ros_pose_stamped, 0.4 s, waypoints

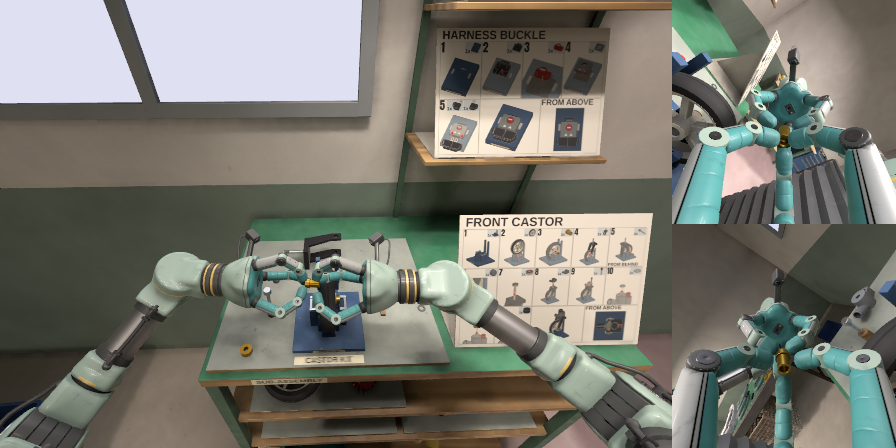R 462 67 216, 3 100 -7, 0 -7 -100, 26, tips 0 -21 133, 18 10 132, -18 10 132. L 463 79 217, 3 -100 -3, 5 -3 100, 12, tips 0 14 132, 12 -6 133, -12 -7 132. Base. Camera 113 6 614, 80 5 -60, 6 -100 0
right_pose: {position: {x: 0.4616, y: 0.0673, z: 0.2160}, orientation: {x: -0.732, y: 0.010, z: -0.011, w: 0.681}}
right_gripper: {position: 0.0256}
right_thumb: {thumb_x: 0.0000, thumb_y: -0.0207, thumb_z: 0.1327}
right_index: {index_x: 0.0183, index_y: 0.0103, index_z: 0.1324}
right_middle: {middle_x: -0.0181, middle_y: 0.0101, middle_z: 0.1325}
left_pose: {position: {x: 0.4628, y: 0.0795, z: 0.2175}, orientation: {x: 0.716, y: 0.031, z: -0.006, w: 0.697}}
left_gripper: {position: 0.0117}
left_thumb: {thumb_x: 0.0000, thumb_y: 0.0137, thumb_z: 0.1321}
left_index: {index_x: 0.0124, index_y: -0.0064, index_z: 0.1326}
left_middle: {middle_x: -0.0120, middle_y: -0.0070, middle_z: 0.1324}
base: {forward: 0.0000, left: 0.0000, turn_left: 0.000}

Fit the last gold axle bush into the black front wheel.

right_pose: {position: {x: 0.4526, y: -0.0627, z: 0.2228}, orientation: {x: -0.822, y: 0.041, z: -0.042, w: 0.567}}
right_gripper: {position: 0.0259}
right_thumb: {thumb_x: 0.0000, thumb_y: -0.0206, thumb_z: 0.1327}
right_index: {index_x: 0.0183, index_y: 0.0104, index_z: 0.1323}
right_middle: {middle_x: -0.0182, middle_y: 0.0103, middle_z: 0.1324}
left_pose: {position: {x: 0.4952, y: 0.0938, z: 0.1646}, orientation: {x: 0.744, y: 0.127, z: 0.031, w: 0.655}}
left_gripper: {position: 0.0000}
left_thumb: {thumb_x: 0.0000, thumb_y: 0.0097, thumb_z: 0.1297}
left_index: {index_x: 0.0046, index_y: -0.0026, index_z: 0.1276}
left_middle: {middle_x: -0.0049, middle_y: -0.0022, middle_z: 0.1275}
base: {forward: 0.0001, left: -0.0001, turn_left: 0.000}
